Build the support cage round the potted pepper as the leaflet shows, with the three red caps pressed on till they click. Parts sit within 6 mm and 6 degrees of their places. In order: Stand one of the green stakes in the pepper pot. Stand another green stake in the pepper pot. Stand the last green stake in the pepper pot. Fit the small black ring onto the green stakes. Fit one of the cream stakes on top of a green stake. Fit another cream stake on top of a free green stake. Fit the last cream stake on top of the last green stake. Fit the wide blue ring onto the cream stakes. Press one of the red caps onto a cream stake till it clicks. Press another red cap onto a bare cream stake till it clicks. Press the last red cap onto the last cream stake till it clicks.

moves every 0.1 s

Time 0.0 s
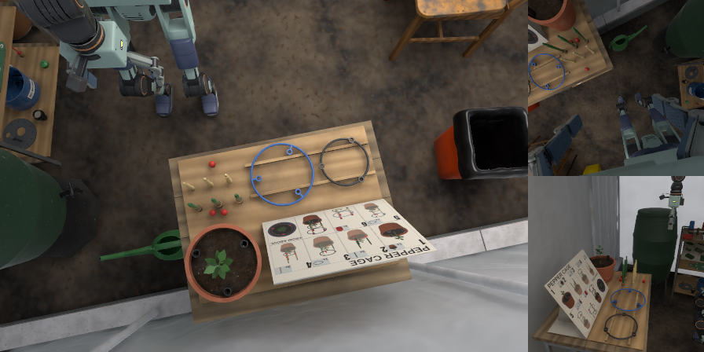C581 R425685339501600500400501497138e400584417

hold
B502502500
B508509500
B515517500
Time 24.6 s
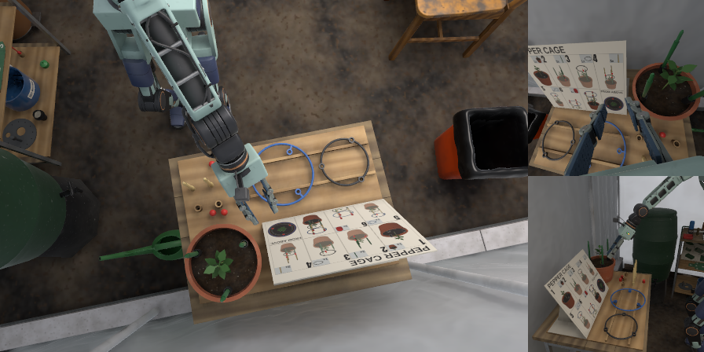C581 R502713270531581451415501448043e441603364

R540527526500491500500
R539529523500491500500
R539531522500490500500
R539531521500490500500
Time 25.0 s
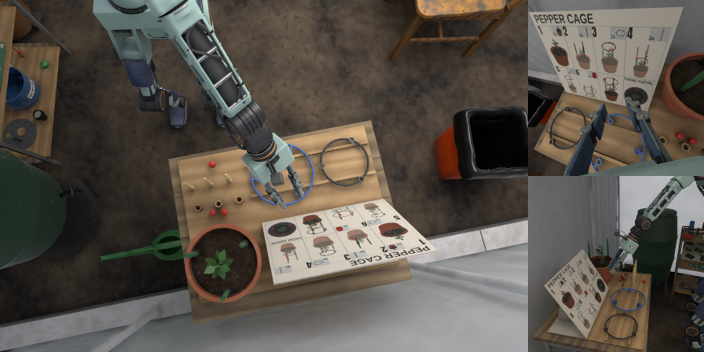C581 R517724279536581455422501438043e450609362

R539530521500491499500
R538530521500491499500
R538531521500491500500
R538531521500491500500
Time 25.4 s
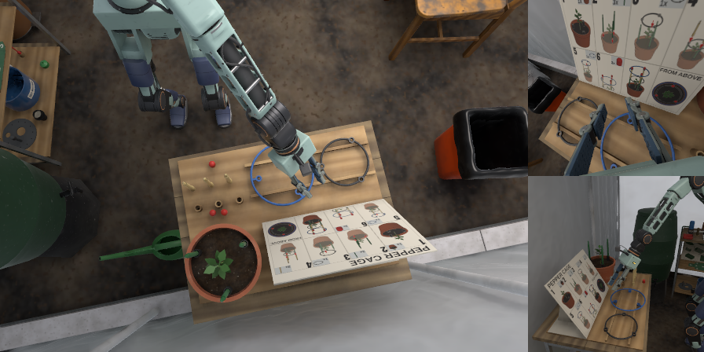C581 R536739289543581461432501426043e460619359

R539531522499490499500
R535531519499491499500
R530529516500493500500
R519524511500496500500
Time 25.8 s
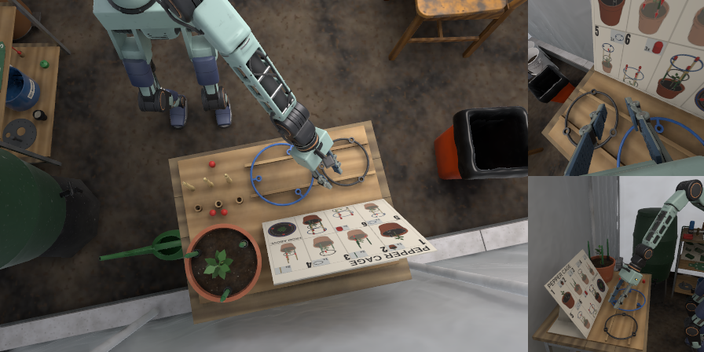C581 R551753297548581466442500419043e469631357

R508518505500498499500
R501509501
hold
R499500500
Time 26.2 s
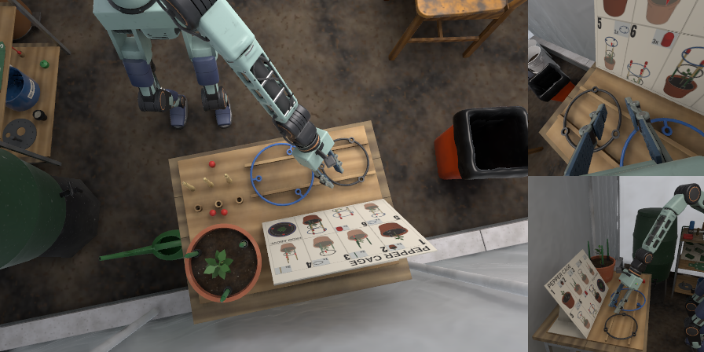C581 R552756298549581467443501418043e470635356

hold
hold
hold
R502505499500500500495
R503511497500500501489
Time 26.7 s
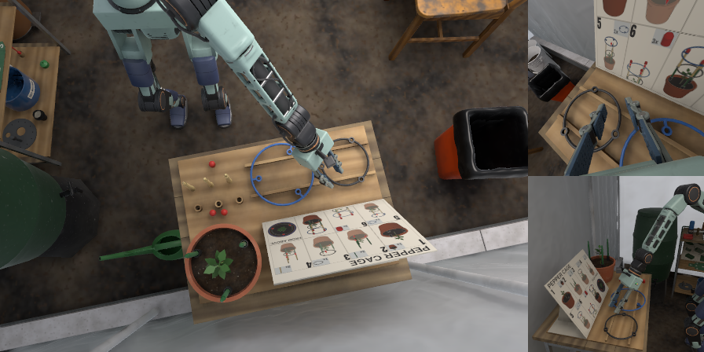C581 R552757297549581467443501418041e470636355

R503519497
R503522497
R502520498
R501515499499500500468
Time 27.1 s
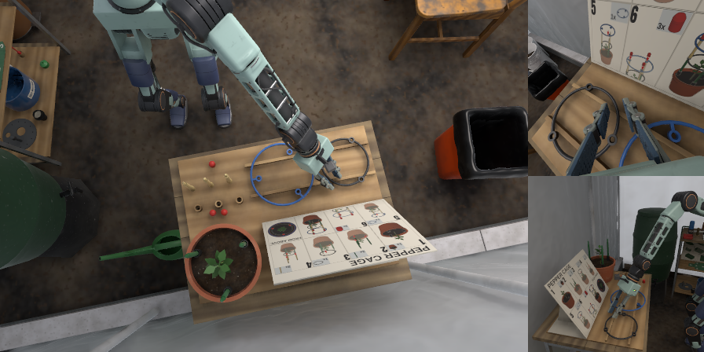C581 R553765296548581467443500418032e473643354

R500508501
R500504501
R498504499501500500500
hold
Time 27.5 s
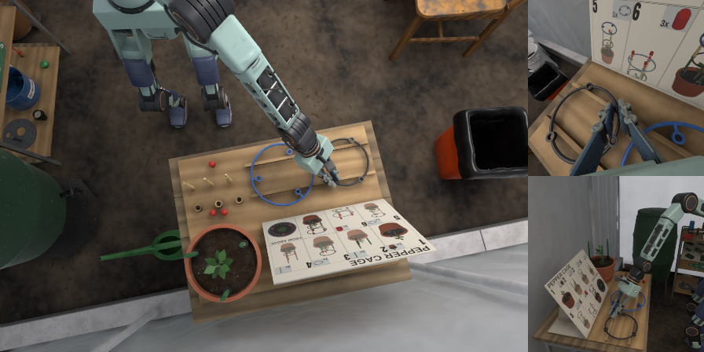C581 R553766296549580466443500418006e473644354

hold
hold
R498500500
R497491498500501501500
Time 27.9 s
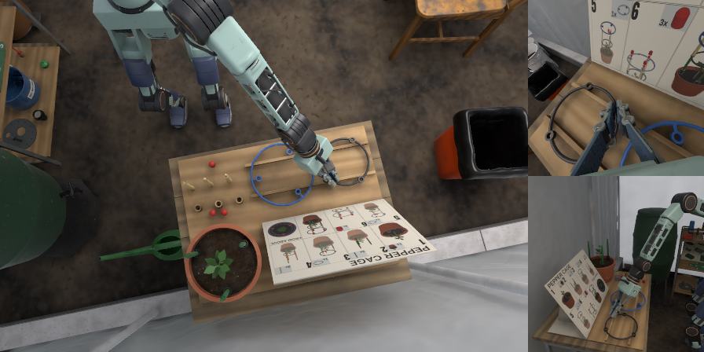C581 R553766296549581467443500418006e473644353

R491477494500502500500
R483465490500503500500
R474463483500504500500
R469466480501504500500
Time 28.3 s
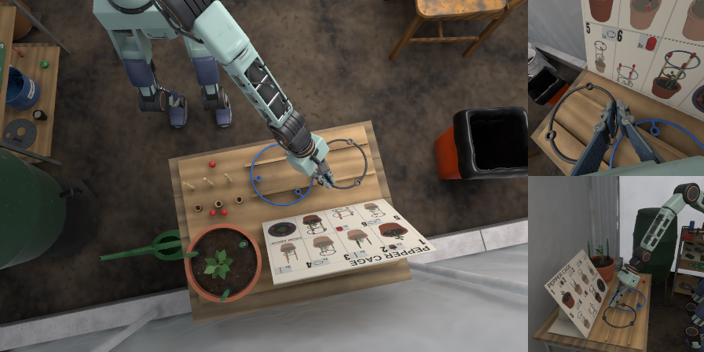C581 R546754292547581464439500421006e467633354

R467467479501505500500
R466466478500505500500
R467467479500505500500
R467468478500505501500
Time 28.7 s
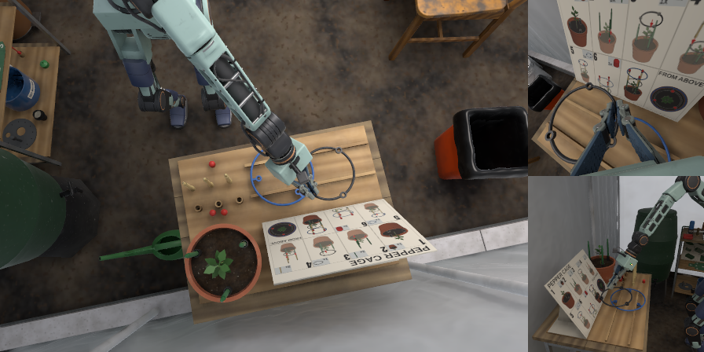C581 R533741284545581461434501425006e455621353

R467468478500505501500
R467468479500505500500
R466467478500506500500
R466467478500505500500
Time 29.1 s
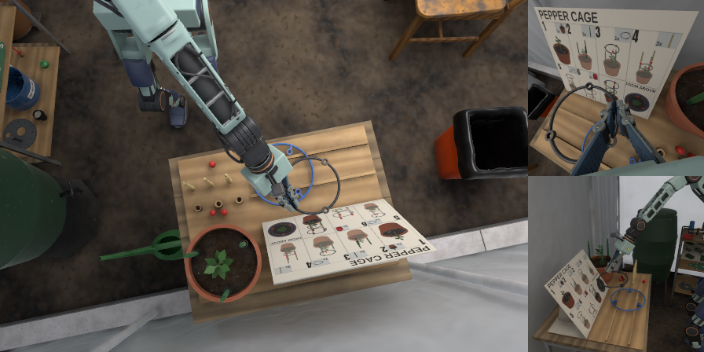C581 R516724273541581457428500431006e443613354

R467467478500505500500
R467467479500505500500
R467468479500505500500
R467468478500505500500
